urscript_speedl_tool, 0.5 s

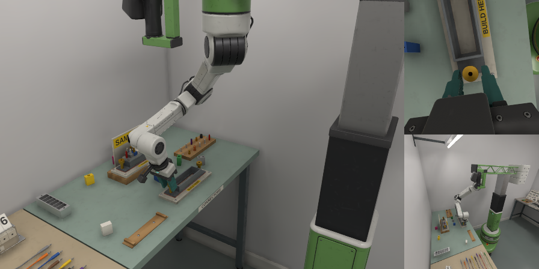R -133 753 1136, 19 93 30, 83 0 -56, 33. Base. Camera 1614, 0 43 90, 100 1 0

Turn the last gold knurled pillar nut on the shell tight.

speedl(in_tool([0.015, 0.001, -0.002, -0.01, -0.59, -0.02]), a=5)
rq_move(165)
set_base([0.000, 0.000, 0.000])
